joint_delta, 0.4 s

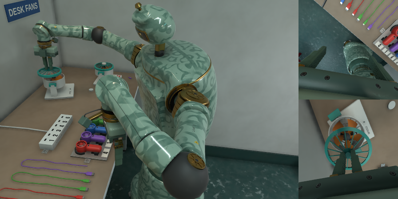R joints 120 63 -98 67 -126 118 -102, 569 -519 179, 1 0 -100, -91 41 -1, 14. L joints 115 62 -78 138 -115 125 -146, 369 235 205, 0 0 -100, 0 -100 0, 110. Torso joints 190. Base. Camera 478 758 707, -33 -79 -51, -94 35 7

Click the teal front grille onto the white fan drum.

R484536500502504478495492 L501500500501500501500500 B500500500
